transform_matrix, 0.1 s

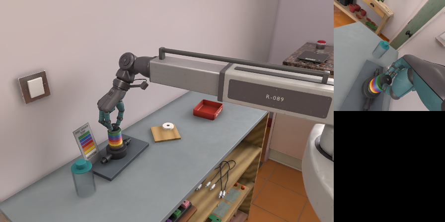R 777 -39 1006, 0 -1 -100, 45 89 -1, 21, tips 14 29 121, 23 66 123, 6 65 122, -8 28 66, -17 30 57. Base. Camera 328 713 1535, 27 -83 -48, -95 -31 -1
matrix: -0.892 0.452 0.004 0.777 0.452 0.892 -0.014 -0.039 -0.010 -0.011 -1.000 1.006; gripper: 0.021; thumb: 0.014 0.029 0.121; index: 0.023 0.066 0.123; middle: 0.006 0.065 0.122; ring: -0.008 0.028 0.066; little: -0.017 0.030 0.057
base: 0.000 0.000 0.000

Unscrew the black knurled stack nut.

matrix: -0.998 0.061 -0.005 0.776 0.061 0.998 -0.003 -0.039 0.004 -0.004 -1.000 1.005; gripper: 0.007; thumb: 0.015 0.036 0.119; index: 0.023 0.063 0.122; middle: 0.006 0.062 0.121; little: -0.017 0.031 0.057
